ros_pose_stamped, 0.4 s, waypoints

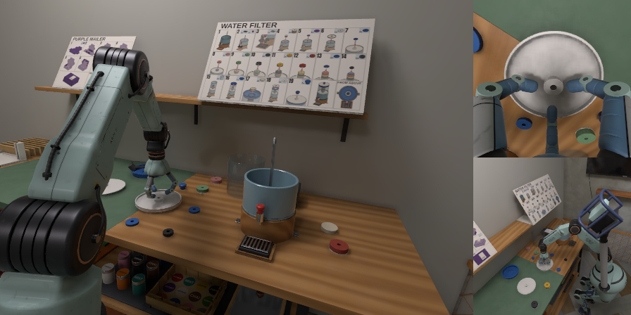R 479 194 40, -1 0 -100, 100 5 -1, 49, tips 0 -32 133, 28 16 133, -28 16 133. Base. Camera -274 -387 484, 90 32 -29, 34 -94 5
pose: {position: {x: 0.4786, y: 0.1940, z: 0.0400}, orientation: {x: -0.688, y: -0.725, z: 0.005, w: 0.002}}
gripper: {position: 0.0486}
thumb: {thumb_x: 0.0000, thumb_y: -0.0323, thumb_z: 0.1333}
index: {index_x: 0.0279, index_y: 0.0159, index_z: 0.1334}
middle: {middle_x: -0.0281, middle_y: 0.0162, middle_z: 0.1332}
base: {forward: 0.0000, left: 0.0000, turn_left: 0.000}

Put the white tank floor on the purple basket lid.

pose: {position: {x: 0.4808, y: 0.1942, z: 0.0117}, orientation: {x: -0.688, y: -0.726, z: -0.002, w: 0.004}}
gripper: {position: 0.0487}
thumb: {thumb_x: 0.0000, thumb_y: -0.0327, thumb_z: 0.1337}
index: {index_x: 0.0285, index_y: 0.0160, index_z: 0.1333}
middle: {middle_x: -0.0284, middle_y: 0.0159, middle_z: 0.1333}
base: {forward: 0.0002, left: 0.0000, turn_left: 0.000}
